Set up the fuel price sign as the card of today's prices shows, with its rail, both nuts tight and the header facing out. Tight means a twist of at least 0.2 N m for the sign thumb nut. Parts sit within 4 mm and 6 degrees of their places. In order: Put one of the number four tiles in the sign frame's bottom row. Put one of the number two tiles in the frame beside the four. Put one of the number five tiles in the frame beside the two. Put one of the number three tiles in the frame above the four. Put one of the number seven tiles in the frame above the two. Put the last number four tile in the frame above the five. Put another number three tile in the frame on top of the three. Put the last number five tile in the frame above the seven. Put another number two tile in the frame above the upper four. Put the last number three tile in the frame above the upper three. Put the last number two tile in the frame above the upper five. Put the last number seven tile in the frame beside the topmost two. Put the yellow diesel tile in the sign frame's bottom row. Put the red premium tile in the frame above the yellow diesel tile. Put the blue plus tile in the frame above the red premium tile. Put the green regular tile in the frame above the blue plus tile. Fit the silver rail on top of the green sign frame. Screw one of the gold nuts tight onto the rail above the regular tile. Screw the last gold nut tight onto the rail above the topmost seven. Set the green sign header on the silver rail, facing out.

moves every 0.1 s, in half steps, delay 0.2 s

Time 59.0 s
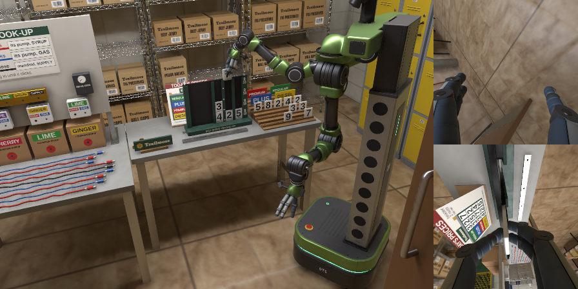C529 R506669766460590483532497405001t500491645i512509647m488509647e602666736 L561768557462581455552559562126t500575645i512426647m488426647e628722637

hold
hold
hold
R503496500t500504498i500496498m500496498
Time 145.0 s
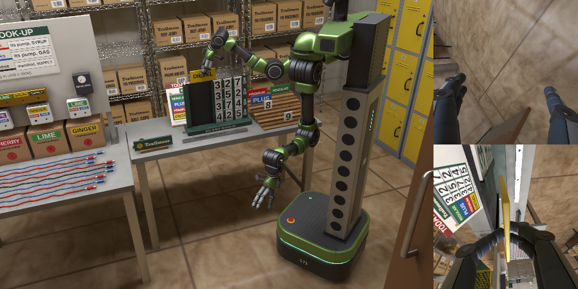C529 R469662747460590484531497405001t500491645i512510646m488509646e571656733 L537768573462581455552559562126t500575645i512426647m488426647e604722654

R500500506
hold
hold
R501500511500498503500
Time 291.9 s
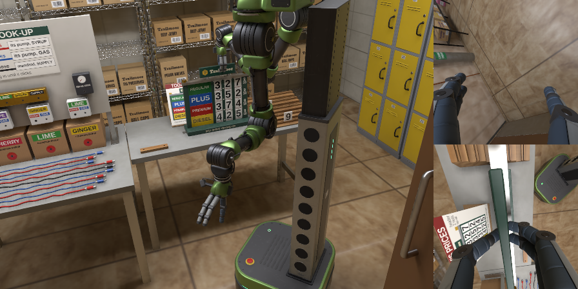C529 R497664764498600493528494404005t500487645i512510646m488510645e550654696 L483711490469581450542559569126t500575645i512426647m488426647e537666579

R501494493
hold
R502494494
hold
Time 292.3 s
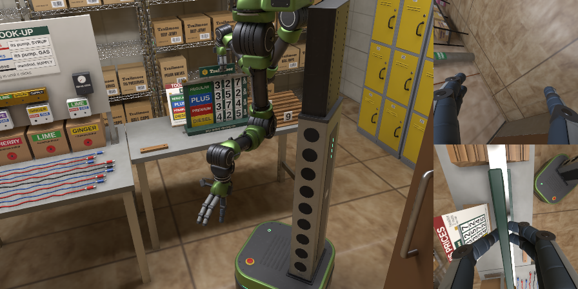C529 R497663764498600493528494404005t500487645i512510646m488510645e550654696 L483711490469581450542559569126t500575645i512426647m488426647e537666579

R503496497
R501500498
R501502498
hold
R503502497
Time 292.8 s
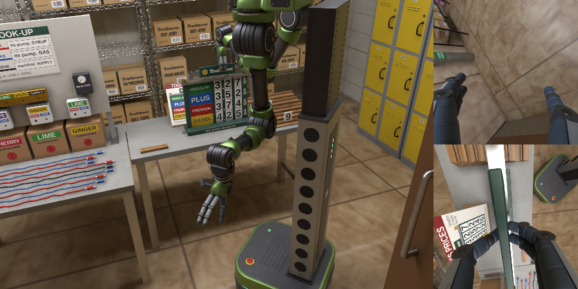C529 R497663763498600493528494404005t500487645i512510646m488510645e550654695 L483711490469581450542559569126t500575645i512426647m488426647e537666579

R503502497
R503504497
R501504498
R501502498
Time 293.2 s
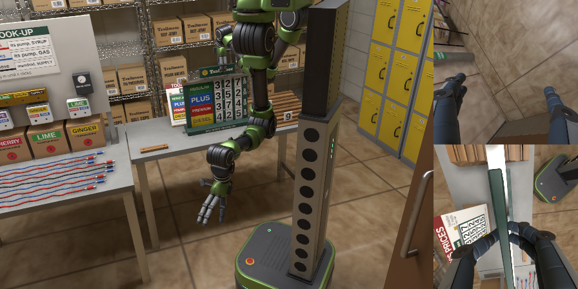C529 R497664763498600493528494404005t500487645i512510646m488510645e550654695 L483711490469581450542559569126t500575645i512426647m488426647e537666579

R500500500
R498498499
Rt500525487i500478488m500477487
R500500497
hold
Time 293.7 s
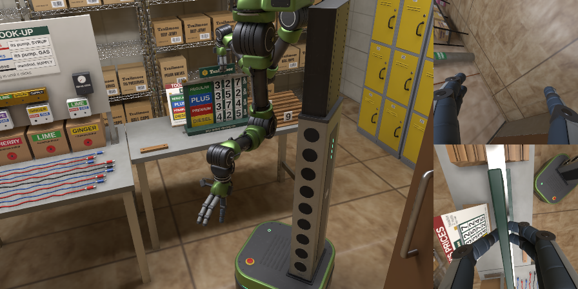C529 R497664763498600493528494404005t500487645i512510645m488510645e550654695 L483711490469581450542559569126t500575645i512426647m488426647e537666579

R503502497
hold
R498500499
R497498500
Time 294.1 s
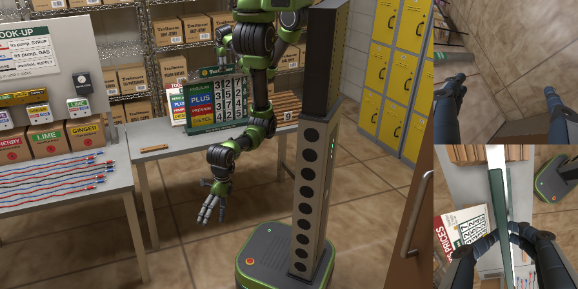C529 R497664763498600493528494404005t500487645i512510645m488510645e550654695 L483711490469581450542559569126t500575645i512426647m488426647e537666579

hold
R497496503
hold
R499494502
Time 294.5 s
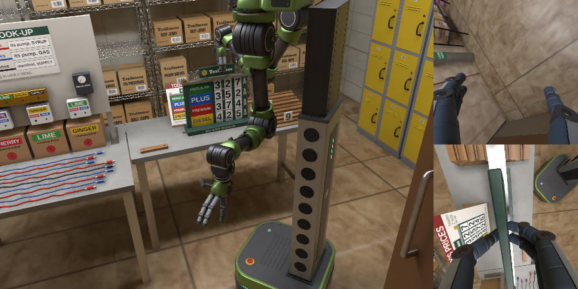C529 R496664763498600493528494404005t500487645i512510645m488510645e550654695 L483711490469581450542559569126t500575645i512426647m488426647e537666579

R502494501
R502494501
R502498501
R501500498
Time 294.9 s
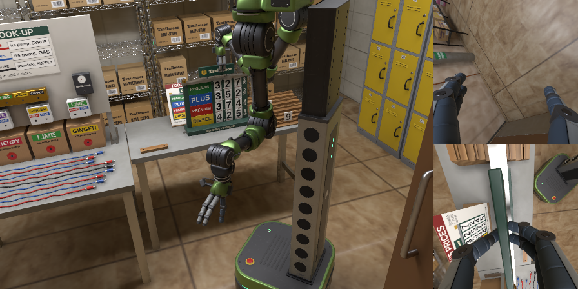C529 R496663764498600493528494404005t500487645i512510645m488510645e549653696 L483711490469581450542559569126t500575645i512426647m488426647e537666579

R501502498
R503502497
R501502498
hold
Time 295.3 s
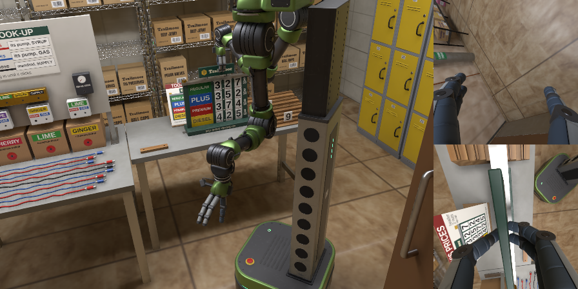C529 R496664764498600493528494404005t500487645i512510645m488510645e550653696 L483711490469581450542559569126t500575645i512426647m488426647e537666579

R503502497
hold
R504500501
R503498503
hold
R506496502
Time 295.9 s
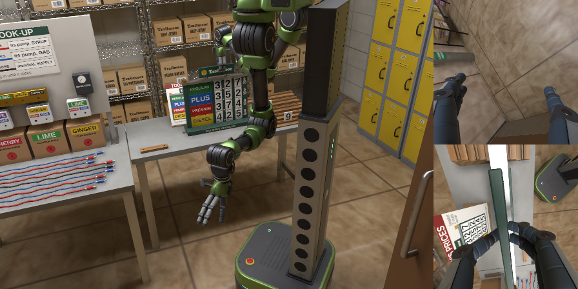C529 R496664764498600493528494404005t500487645i512510645m488510645e550653696 L483711490469581450542559569126t500575645i512426647m488426647e537666579

hold
R504494501
R504494501
hold
